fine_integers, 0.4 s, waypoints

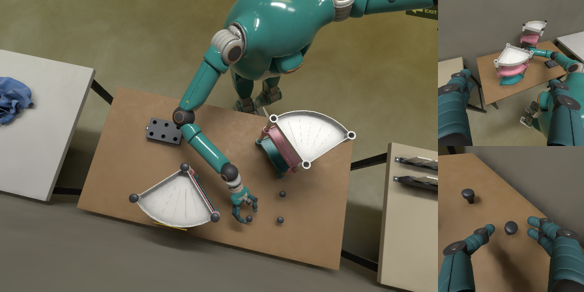R 668 -402 65, 81 6 -58, 23 -95 22, 55, tips 0 -37 146, 12 35 147, -12 36 147. L 325 186 638, 41 -70 -58, -86 -51 0, 126, tips 0 75 145, 12 -74 147, -12 -74 147. Base. Camera 568 -493 1208, -20 8 -98, 40 92 -1
66766,-40171,6494,26736,4735,13889,5536,0,-3670,14555,1152,3550,14656,-1151,3602,14667,32493,18586,63778,21236,-12189,10974,12610,0,7514,14545,1152,-7407,14654,-1151,-7407,14654,0,0,0

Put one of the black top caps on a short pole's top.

67316,-40250,5518,26727,4721,13884,4613,0,-2870,14555,1151,2750,14656,-1151,2802,14667,32502,18606,63765,21165,-12328,10996,12610,0,7515,14544,1152,-7410,14652,-1152,-7410,14652,8,-31,0
